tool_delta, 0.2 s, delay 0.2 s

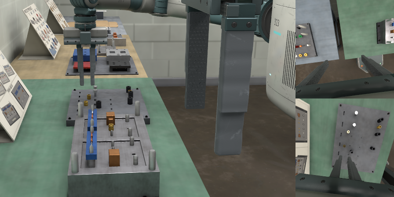R -184 342 1291, 1 100 -1, 99 -1 12, 21. L 70 157 445, 0 100 0, -12 0 99, 128. Base. Camera 435, 0 29 96, 100 -1 0

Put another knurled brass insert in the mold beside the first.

R540492552500501500500 L500500500500500500500 B500500500
